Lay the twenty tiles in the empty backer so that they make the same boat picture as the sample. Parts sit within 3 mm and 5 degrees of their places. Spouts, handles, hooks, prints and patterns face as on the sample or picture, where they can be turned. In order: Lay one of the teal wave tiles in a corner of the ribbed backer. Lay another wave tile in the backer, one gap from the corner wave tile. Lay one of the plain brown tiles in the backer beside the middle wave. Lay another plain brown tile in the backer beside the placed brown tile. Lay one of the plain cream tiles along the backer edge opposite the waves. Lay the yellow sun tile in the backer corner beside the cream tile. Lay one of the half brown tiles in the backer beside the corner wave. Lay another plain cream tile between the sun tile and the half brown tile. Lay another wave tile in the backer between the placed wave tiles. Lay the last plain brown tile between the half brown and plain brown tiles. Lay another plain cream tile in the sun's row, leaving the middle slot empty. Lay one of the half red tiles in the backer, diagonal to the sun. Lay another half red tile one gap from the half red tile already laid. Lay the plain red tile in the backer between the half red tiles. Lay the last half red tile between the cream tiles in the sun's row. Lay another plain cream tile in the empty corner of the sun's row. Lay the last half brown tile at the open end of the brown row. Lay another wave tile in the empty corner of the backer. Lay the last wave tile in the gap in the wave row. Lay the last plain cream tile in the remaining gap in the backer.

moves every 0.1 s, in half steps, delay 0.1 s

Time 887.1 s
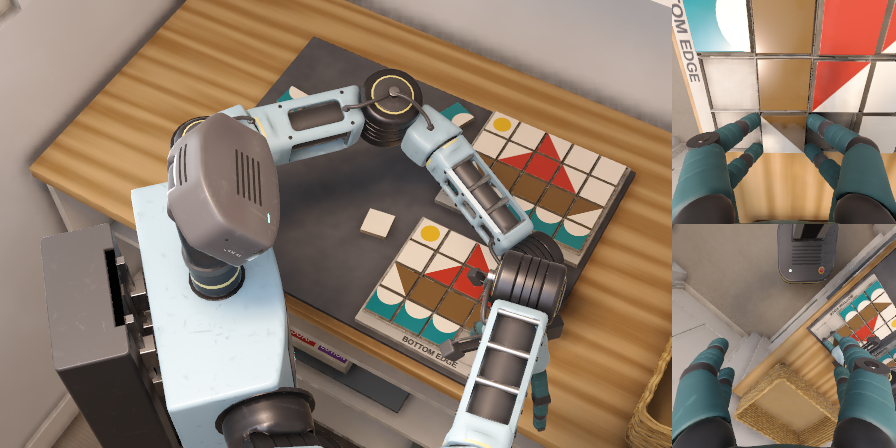C556 R541794385500600500476500597112t519434631i519566631m481566631r481434631e508742316 L556868439499600500553500585047t518531631i519468631m481469631r481531631e507792493

Li500498500
Li500499500
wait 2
L498498499
L498492499
L497482503
L497472519500502497500
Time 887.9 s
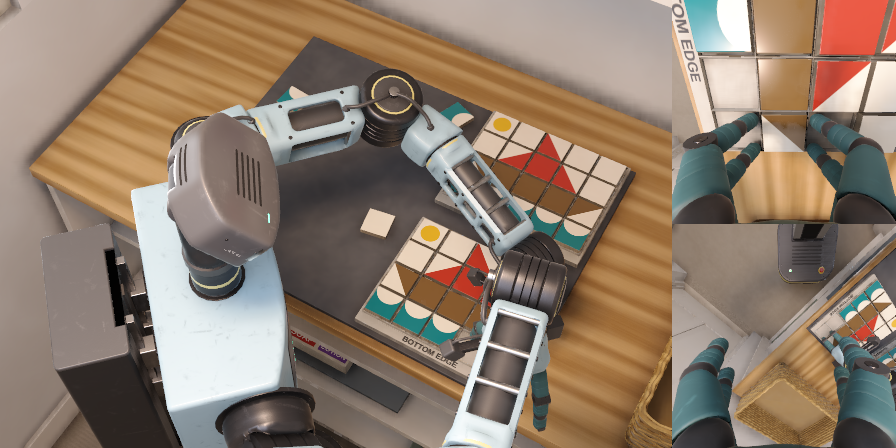C556 R541794385500600500476500597112t519434631i519566631m481566631r481434631e508743316 L556868438499600500553500585053t518534631i519466631m481465631r481534631e507792493

L494466540500504497500
L489468573500508500500
L484474603500512500500e461476575
L481482632500514500500e446478586
L479488649500514500500
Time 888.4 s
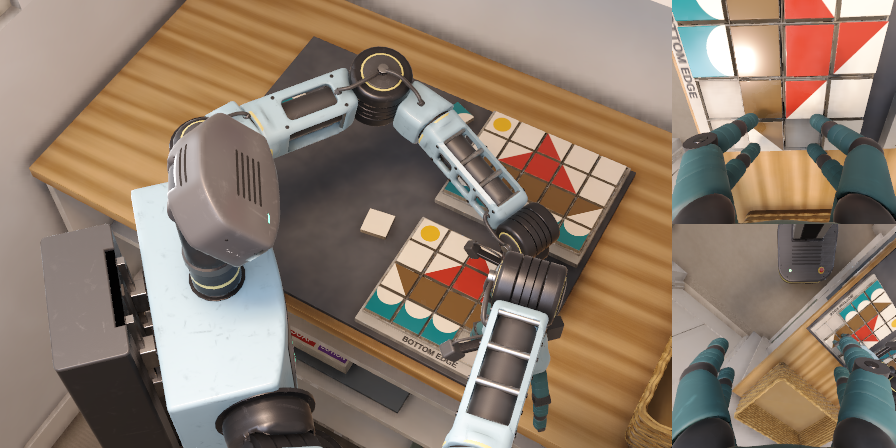C556 R541794385500600500476500597112t519434631i519566631m481566631r481434631e508742316 L555862447500600500555500583053t518534631i519466631m481465631r481534631e502788502

L478490659502514501500
L477492663502514501500
L477496663502514501500
L477498663502514501500
L477500663502514501500
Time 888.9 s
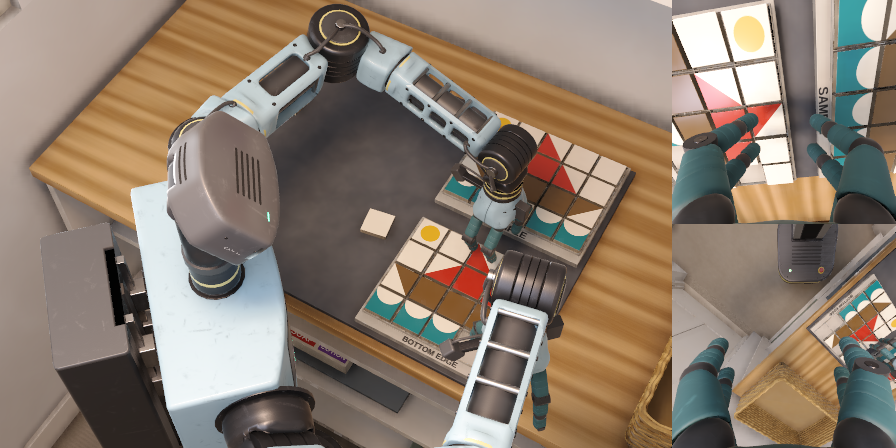C556 R541794385500600500476500597112t519434631i519566631m481566631r481434631e508742316 L551859483501600500565500576053t518534631i519466631m481465631r481534631e486786521

L477500663502514501500
L477502663502514501500
L478504662503514500500e454500526
L478506662501514498500e463502518
L480508660501516498500e477502511
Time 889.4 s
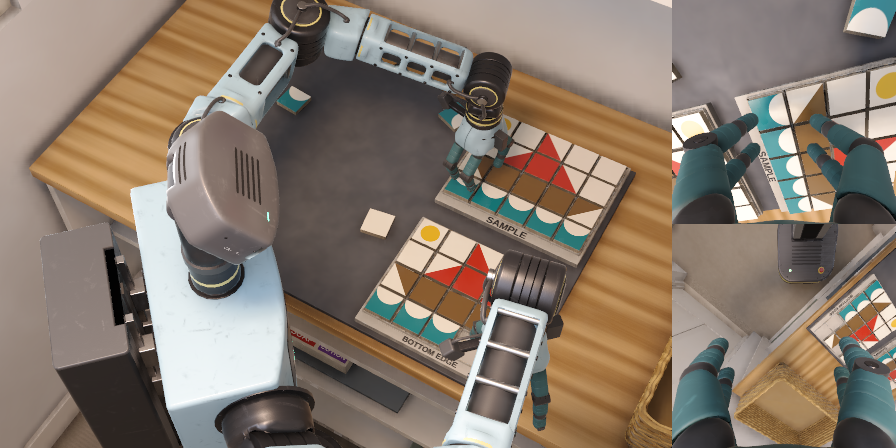C556 R541794386500600500476500597112t519434631i519566631m481566631r481434631e508742316 L547859515500600499572501570053t518534631i519466631m481465631r481534631e473787530

L480512650503516500500
L481514635503514500500
L486516607503512500500
L490520581503510500500
L493524547503508500500
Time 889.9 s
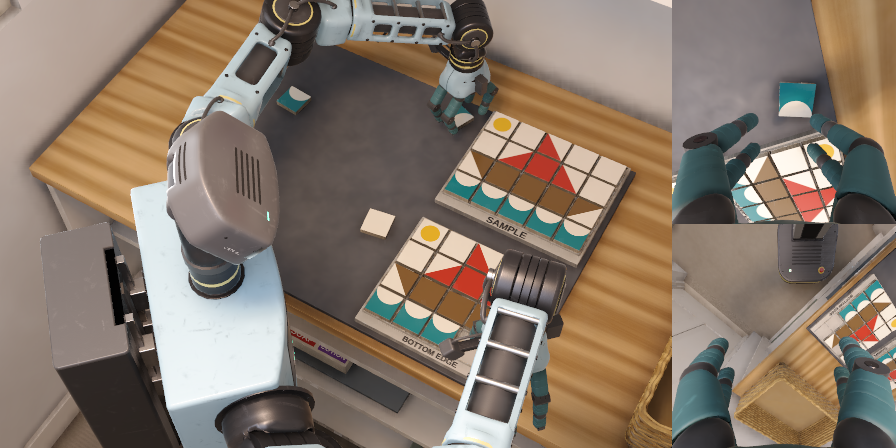C556 R541794386500600500476500597112t519434631i519566631m481566631r481434631e508742316 L542861547500600499579500561053t518534631i519466631m481465631r481534631e470789531

L497526521
L499524507
L500518500
hold
L500504497500500500500
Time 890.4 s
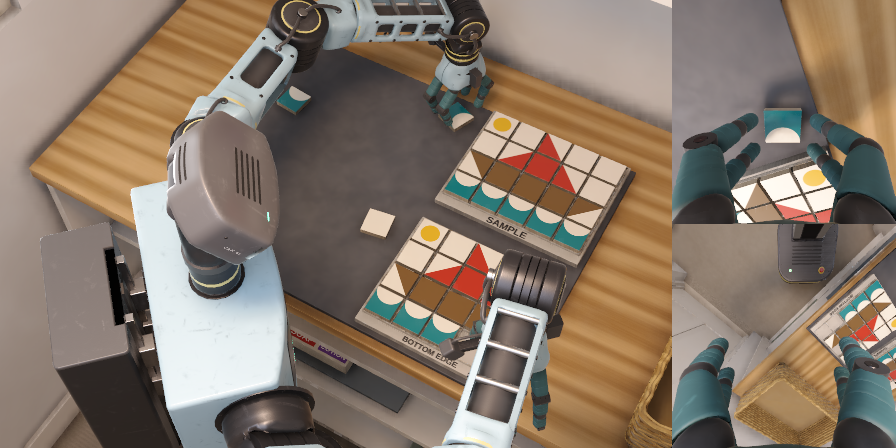C556 R541794386500600500476500597112t519434631i519566631m481566631r481434631e508742316 L541866556500600500582500558053t518534631i519466631m481465631r481534631e472791530

hold
L498500499
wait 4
L500500497
hold
hold
hold
L498514496
